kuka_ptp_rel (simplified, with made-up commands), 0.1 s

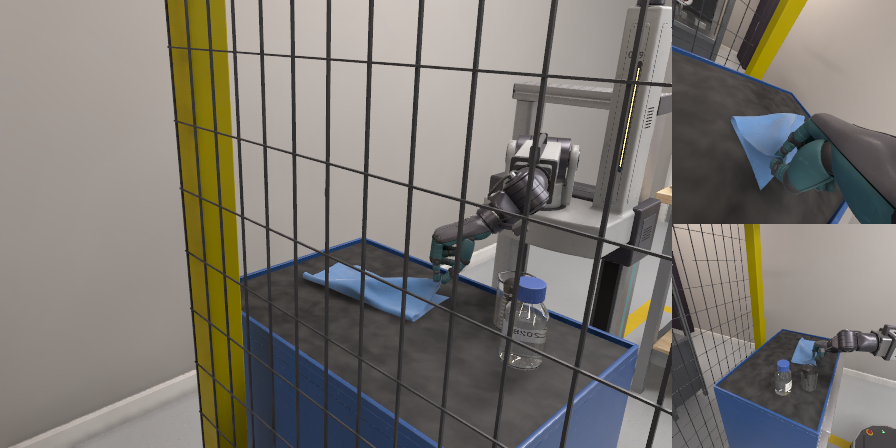R joints -25 93 17 -46 -75 78, 624 122 48, 20 -10 -97, 67 -71 21, 0, tips 22 44 120, 22 58 122, 6 30 87, -8 26 68, -18 29 65. Torso joints 650. Camera 1462 731 519, -63 -70 -34, -75 67 1

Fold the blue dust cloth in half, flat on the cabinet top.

PTP_REL {A1 -0.09, A2 -0.18, A3 0.1, A4 -0.19, A5 -0.15, A6 0.52}
